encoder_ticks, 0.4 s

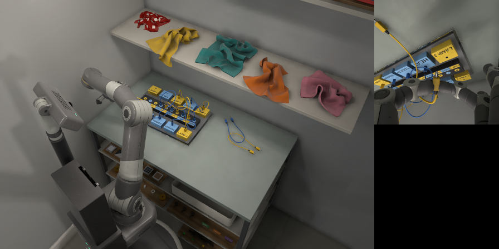R joints -19 31 66 93 -94 102 -5, 418 461 147, 55 -12 -83, 32 94 8, 6, tips 0 -16 156, 30 96 176, 0 13 159, -30 96 176. Torso joints 532. Base. Camera -233 -691 1381, 46 48 -74, 73 -69 0
1831,2398,2804,3111,976,3206,1991,6,0,-16,156,30,96,176,0,13,159,-30,96,176,532,0,0,2048

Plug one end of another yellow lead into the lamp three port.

1708,2463,2643,3163,753,3166,2115,0,0,-5,150,30,95,176,0,-7,147,-30,95,176,532,0,0,2048
